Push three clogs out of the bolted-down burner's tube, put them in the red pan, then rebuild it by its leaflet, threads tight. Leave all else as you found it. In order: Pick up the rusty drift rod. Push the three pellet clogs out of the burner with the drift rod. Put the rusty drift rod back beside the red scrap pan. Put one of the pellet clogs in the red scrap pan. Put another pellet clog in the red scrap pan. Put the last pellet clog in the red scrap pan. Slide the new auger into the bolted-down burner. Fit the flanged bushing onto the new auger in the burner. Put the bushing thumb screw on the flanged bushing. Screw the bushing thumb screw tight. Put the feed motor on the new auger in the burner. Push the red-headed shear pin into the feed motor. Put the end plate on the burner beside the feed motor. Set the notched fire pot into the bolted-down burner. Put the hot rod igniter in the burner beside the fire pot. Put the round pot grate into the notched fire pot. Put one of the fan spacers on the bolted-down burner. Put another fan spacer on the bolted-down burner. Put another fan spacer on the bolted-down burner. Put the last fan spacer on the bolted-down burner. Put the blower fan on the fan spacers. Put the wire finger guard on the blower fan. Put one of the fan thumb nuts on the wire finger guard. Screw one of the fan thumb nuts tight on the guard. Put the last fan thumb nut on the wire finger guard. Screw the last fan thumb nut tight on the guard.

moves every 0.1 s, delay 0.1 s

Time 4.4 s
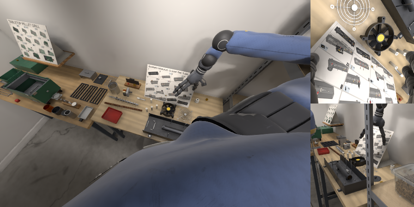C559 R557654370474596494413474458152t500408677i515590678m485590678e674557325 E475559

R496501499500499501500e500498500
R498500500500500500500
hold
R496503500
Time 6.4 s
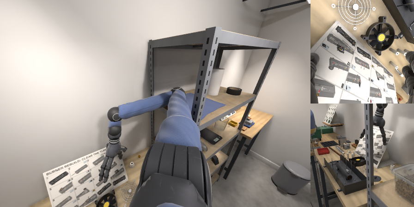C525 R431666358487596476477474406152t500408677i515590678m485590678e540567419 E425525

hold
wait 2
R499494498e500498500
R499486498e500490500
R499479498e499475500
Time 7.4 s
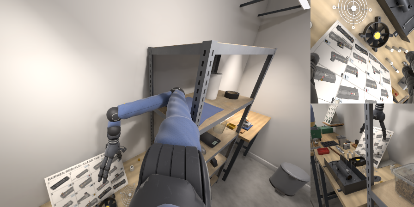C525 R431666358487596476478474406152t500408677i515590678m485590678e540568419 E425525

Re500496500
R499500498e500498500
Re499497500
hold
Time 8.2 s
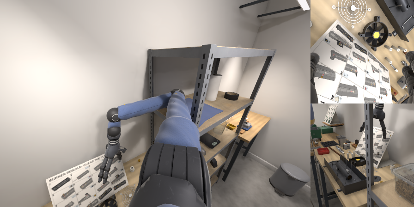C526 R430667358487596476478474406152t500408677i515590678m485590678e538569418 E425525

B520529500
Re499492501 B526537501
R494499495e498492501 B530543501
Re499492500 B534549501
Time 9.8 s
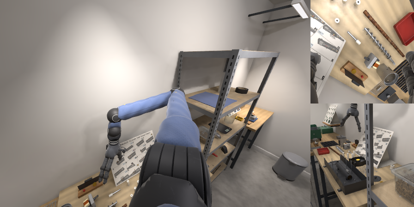C525 R432668359488596477477474406152t500408677i515590678m485590678e541565420 E425525

B500504487
B501507476
B502510466
B502514457
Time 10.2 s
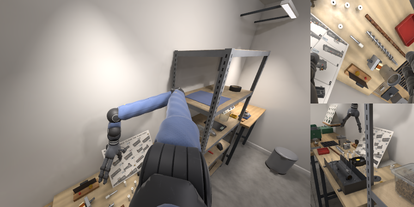C525 R431667358487596476478474406152t500408677i515590678m485590678e539567418 E425525

B502517449
B503519441
B504521435
B505523429
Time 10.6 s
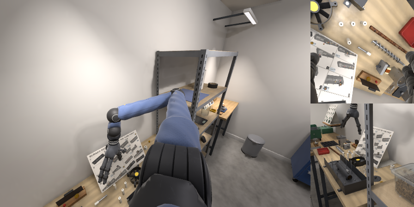C525 R431667358487596476478474406152t500408677i515590678m485590678e539567419 E425525

B506524424
B506526421
B505527419
B505527418
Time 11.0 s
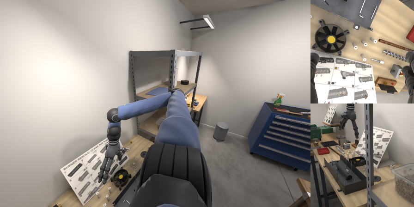C525 R431667358487596476477474406152t500408677i515590678m485590678e540568419 E425525

B506526418
B506526421
B505525424
B505523428
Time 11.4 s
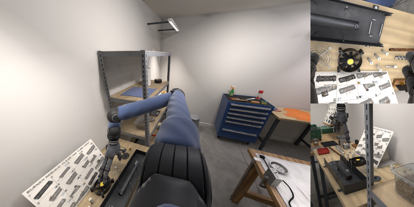C525 R431667358487596476477474406152t500408677i515590678m485590678e539568419 E425525

B505522433
B504520441
B503517448
B502514456
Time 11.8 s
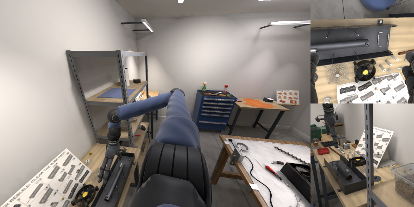C525 R431667358487596476477474406152t500408677i515590678m485590678e539567420 E425525

B502511465
B502508475
B501505485
hold
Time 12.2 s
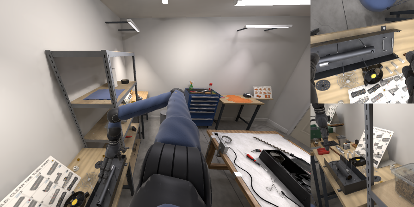C525 R431667359487596476477474406152t500408677i515590678m485590678e539567419 E425525

hold
hold
E504502
E522513
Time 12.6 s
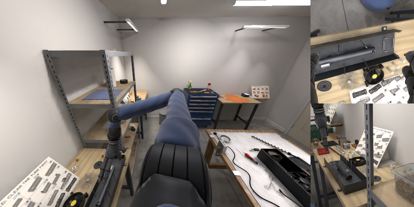C525 R431667358487596476477474406152t500408677i515590678m485590678e540567419 E425525

E553531
E588551
E616568
E632577
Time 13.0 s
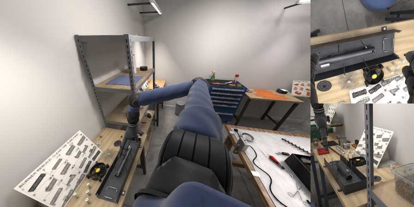C536 R474663374481596481450474417152t500408677i515590678m485590678e596563399 E443535

E631576
E615567
E584549
hold
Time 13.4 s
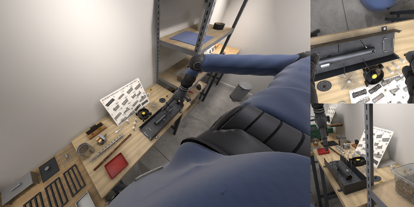C553 R549657372474596493416474452152t500408677i515590678m485590678e668557334 E472552

hold
hold
hold
hold
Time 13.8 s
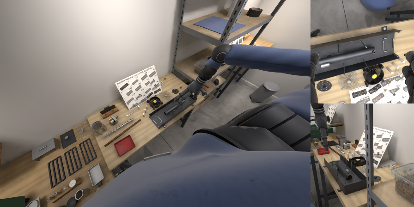C555 R560656368474596495413474459152t500408677i515590678m485590678e675556322 E476555

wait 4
R497499499
R496499499
R495500499500500501500
R495500499
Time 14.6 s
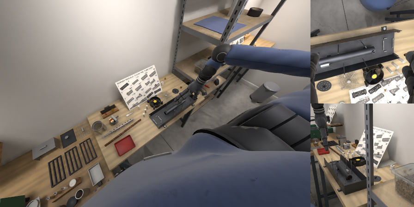C555 R559656368473596495413474459152t500408677i515590678m485590678e675558322 E476555

R494500498500500501500
R493501498500499501500
R493501498500499502500e500496500
R492501498e500493501
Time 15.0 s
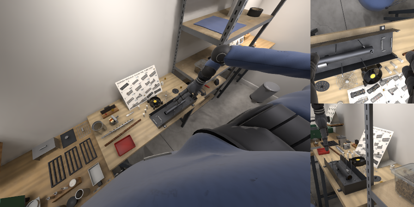C555 R557657368471596495414472458152t500408677i515590678m485590678e675561322 E476555

R491501498500499502500e499496502
R490502498499499502500e500500501
R490502497499499503500e500502499
R489502497500499503500e500503499
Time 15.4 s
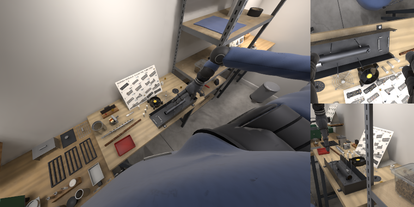C555 R554658367469595494415469457152t500408677i515590678m485590678e675564322 E476555

R488502496500499503500e499505500
R486502497500499503500e498506502
R485502497500499503500e498505502
R485502497499499503500e498507502
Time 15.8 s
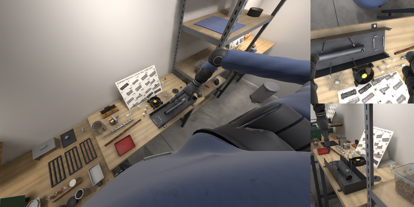C555 R549660366465593493417465456152t500408677i515590678m485590678e673569323 E476555

R484502496499498504500e497508502
R482502496500498504500e498507502
R481502496500498504500e497508503
R480501496500497504500e496512503
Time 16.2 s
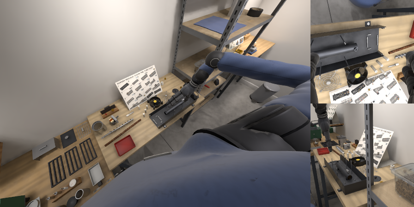C555 R542661365460591491420460454152t500408677i515590678m485590678e671576325 E476555

R479501495500497504500e495511504
R477501495499497505500e495512504
R476501495499497505500e494512505
R475500494500496505500e493512506
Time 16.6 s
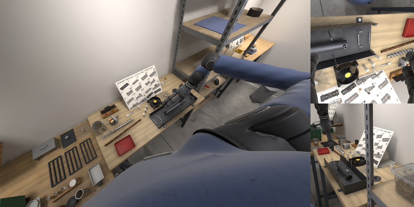C555 R534662364455589489425456451152t500408677i515590678m485590678e669582327 E476555

R474499494500496505500e492512507
R473499494500496505500e491513508
R472499494500496505500e489513509
R470498493500495505500e488515510
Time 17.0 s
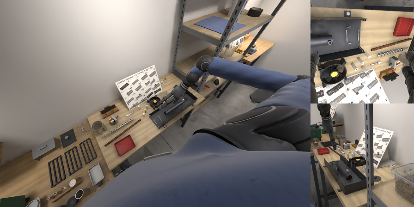C555 R522662362449585485432450447152t500408677i515590678m485590678e663591332 E476555

R469497493500495505500e487513512
R469496492501494505500e486512513
R469495492501494505500e485511513
R468495491500494505500e484510514
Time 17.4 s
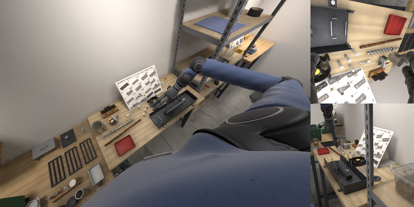C555 R509661359445581481440446441152t500408677i515590678m485590678e655598338 E476555

R467494490501494505500e482510515
R466493490501493505500e481510516
R466493490501493505500e479509517
R467492490501493504500e479507518
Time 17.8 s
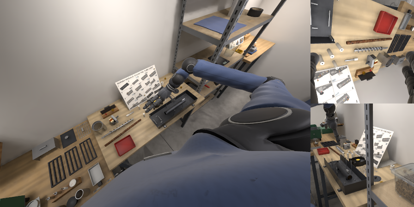C555 R497660356442578477449443436152t500408677i515590678m485590678e648602344 E476555

R467491488502492504500e478505519
R466491487502492504500e477504520
R466490487502492504500e476503520
R467490486502491504500e475501520
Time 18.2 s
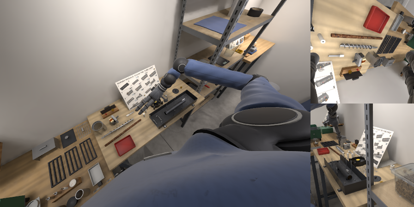C555 R481656351440575471461442429152t500408677i515590678m485590678e635606356 E476555

R468489486502491504500e475499520
R469490485503491503500e474497521
R470490484503491503500e473495521
R471489484503491502500e473493521
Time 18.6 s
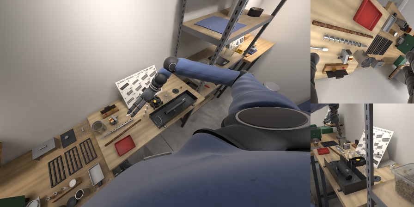C555 R467652345441573466475443422152t500408677i515590678m485590678e622605366 E476555

R472489484503491502500e472492521
R473490484504490502500e472489521
R475491483504490502500e471488520
R476490483504491501500e472487519
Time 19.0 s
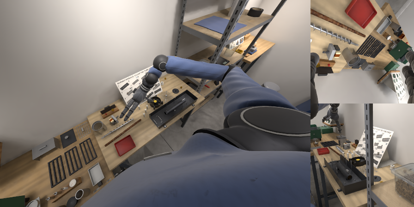C555 R456649339444573461488447416152t500408677i515590678m485590678e608601375 E476555

R478491484504491501500e471485518
R479492484504490500500e471482519
R481493484505490500500e470480518
R482493484505490500500e471479517
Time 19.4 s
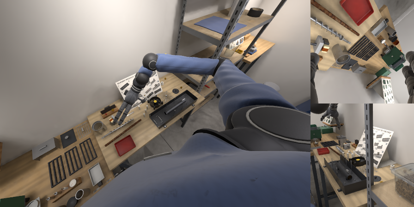C555 R447646332449575458501452413152t500408677i515590678m485590678e594594384 E476555

R484494485505491500500e472478515
R485495486505491499500e472476515
R487495486506491499500e472473514
R488496487506491499500e472474512
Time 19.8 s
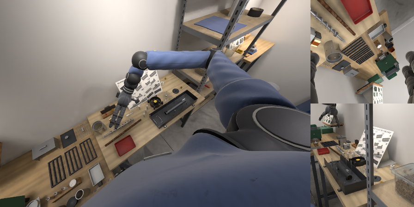C555 R440644326455579457513458410152t500408677i515590678m485590678e580583391 E476555

R490496488506491498500e473473511
R491497489506491498500e473472510
R492498491506492498500e475470509
R494499492506492498500e475471507
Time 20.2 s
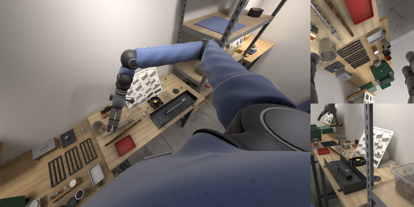C555 R437643322462583459524466409152t500408677i515590678m485590678e568572395 E476555

R495499493506492497500e476471506
R496500495506493497500e475471504
R496500496507493497500e476470503
R497500497507493497500e478469503
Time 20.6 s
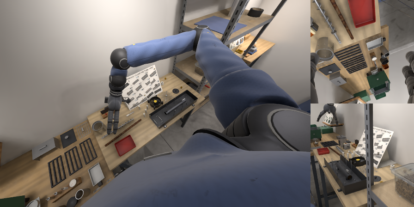C555 R435644320470588463533473409152t500408677i515590678m485590678e556559397 E476555

R499501498506493497500e480470502
R500501500506494497500e482472500
R500498502507494497500e482468500
R501501501507494497500e480469498
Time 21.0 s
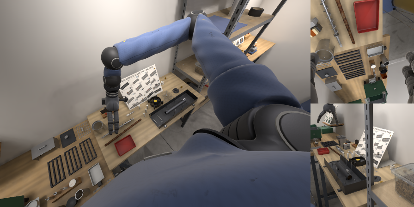C555 R435643321477592469541480411152t500408677i515590678m485590678e547545397 E476555

R501501502506495497500e481471496
R501500504506495497500e484473496
R502500505506495496500e484473496
R502499505506496496500e483473495
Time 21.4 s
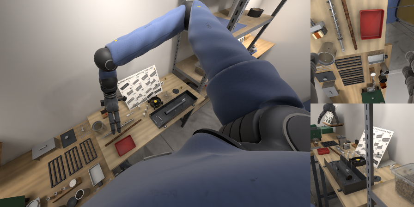C555 R436645323483596476547486413152t500408677i515590678m485590678e539533396 E476555

R503500505506496497500e486476495
R503500506506496497500e488477495
R503499507506497497500e489478495
R503499507505497497500e489479494
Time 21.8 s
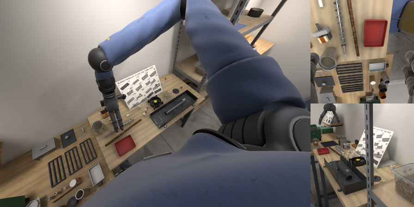C555 R437645326489598483552491415152t500408677i515590678m485590678e532523393 E476555

R503499506505497497500e489480494
R503498506505497497500e490480494
R503498506505497497500e490483494
R503498507504498497500e492484494
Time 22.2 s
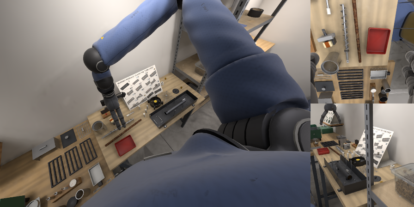C555 R439645330493599489555495417152t500408677i515590678m485590678e527514391 E476555

R503498506504498498500e493485494
R503498506504498498500e494486495
R503498505503498498500e495489495
R502498505503499498500e496490496
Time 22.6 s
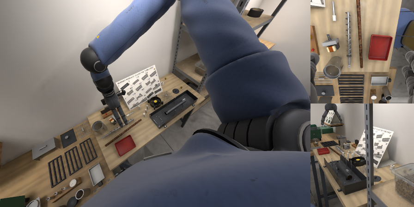C555 R441645333497600494558497418152t500408677i515590678m485590678e524508388 E476555

R502498504503499498500e495491496
R501498503503499499500e497492497
R501498503502499499500e498494497
R501498502502499499500e499495498
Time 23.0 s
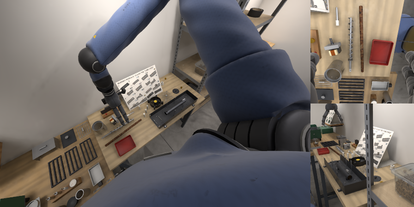C555 R442645336499600498559499419152t500408677i515590678m485590678e522504386 E476555

R501498501e500497499
R500499500501500499500e498498499
R500499500
hold
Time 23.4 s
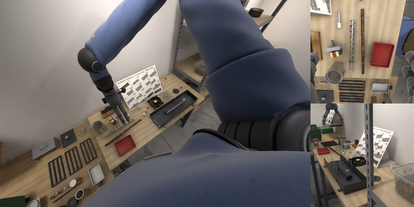C555 R442644337500600500559500420152t500408677i515590678m485590678e521502385 E476555

hold
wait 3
R499498497
hold
hold
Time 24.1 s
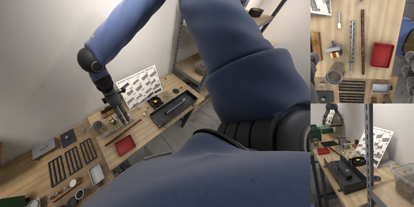C555 R442644337500600500559500420152t500408677i515590678m485590678e521502385 E476555

hold
hold
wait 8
R504505502500502500500t500507500i500494500m500494500
R510512506500504500500t500512500i500488500m500488500
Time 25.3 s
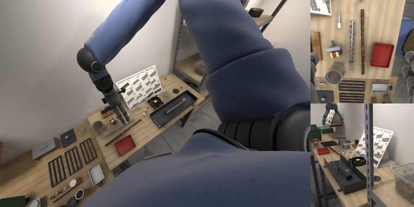C555 R443645337500600500558500419152t500409677i515589678m485589678e521503386 E476555

R513516508500505500500t500511500
R513516509501505500500t500510499i500490499m500490499
R512515508501506500500t500507500i500489500m500489500
R512515508500506500500t500506500i500489500m500489500
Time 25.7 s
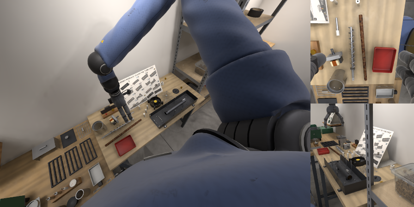C555 R449652341500600500552500414128t500424677i515574678m485574678e526509389 E476555

R512515508500505500500t500506500i500488500m500488500e515513507
R513516509500505500500t500506500i500489500m500489500e515512506
R513516508501506500500t500507500i500489500m500489500
R513516508501506500500t500508500i500488500m500488500
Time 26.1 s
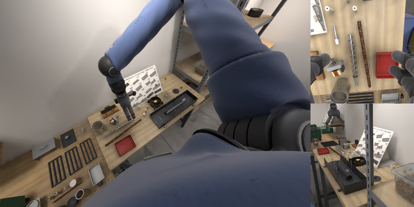C555 R454659346500600500544500410107t500431677i515561678m485561678e532514391 E476555

R512516509500505500500t500508500i500488500m500488500
R512516509500505500500t500509500i500488500m500488500
R513515509500506500500t500509500i500488500m500488500
R513515509501506500500t500509500i500488500m500488500
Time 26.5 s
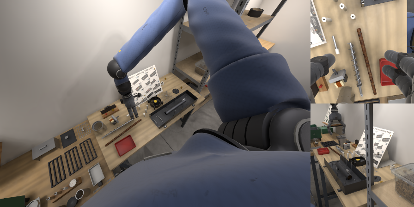C555 R460667350500600499537500407083t500441677i515547678m485547678e538520394 E476555

R513515508501505500500t500509500i500488500m500488500e514512504
R512516508500505500500t500509500i500488500m500488500
R512516508500506500500t500511500i500488500m500488500e523523506
R513516509500506500500t500512500i500488500m500488500e527532506
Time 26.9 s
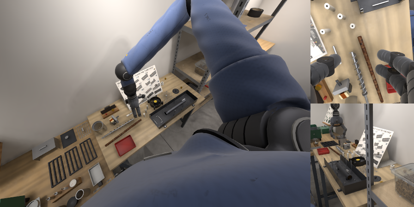C555 R466674354500600500529500404059t500452677i515533678m485533678e544527396 E476555

R513516509501505500500t500512500i500489500m500489500e525528505
R512515509501505500500t500513500i500494500m500494500
R512515508501506500500t500513500i500496500m500496500
R512515508500506500500t500513500
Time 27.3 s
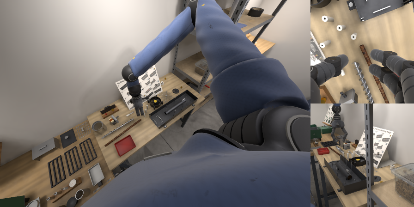C555 R471681359500600500521500402034t500467677i515523678m485523678e552536397 E476555

R512516508500505500500t500503499i500497499m500497499
R512516509501505500500t500507497i500493498m500493498e521523501
R511517508501505500500t500503499i500498499m500498499e524531501
R510519505500504500500t500508498i500496499m500496499
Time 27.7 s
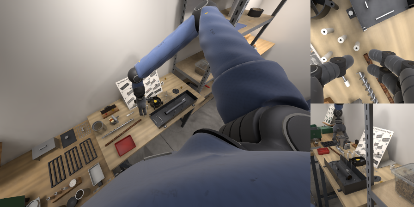C555 R476690363500600500513500401021t500475675i515519677m485519677e560546397 E476555

R505519503t500510497i500495498m500495498
R501518499t500500501i500503501m500503501
R499510498
hold
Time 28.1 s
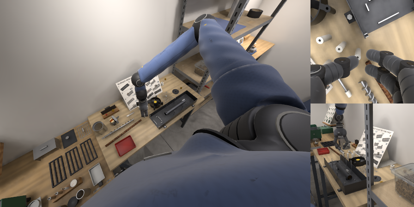C555 R478699364500600500512500401018t500479675i515519677m485519677e561554397 E476555

hold
hold
hold
hold
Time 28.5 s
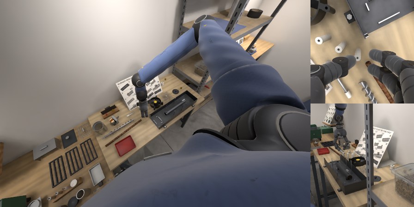C555 R478698364500600500512500401022t500477676i515521678m485521678e562554397 E476555

R493505502
R488512504
R488517503
R491519502
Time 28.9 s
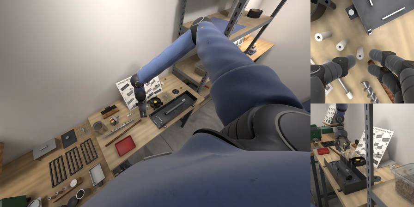C555 R474703365500600500512500401022t500477676i515521678m485521678e558557397 E476555

R496518501
R499515499
R500508498
hold
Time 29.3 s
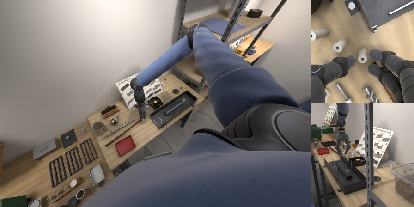C555 R473710366500600500512500401022t500477676i515521678m485521678e557562397 E476555

R499499499
R499499499t500503500i500496500m500496500
Rt500504500i500495500m500495500
hold
Rt500504500i500495500m500495500
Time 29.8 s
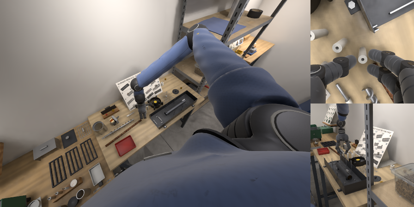C555 R473710366500600500512500401016t500480676i515518678m485518678e556562397 E476555

Rt500504500i500495500m500495500
Rt500504500
Rt500499500i500499500m500499500
Rt500503499i500497499m500499499
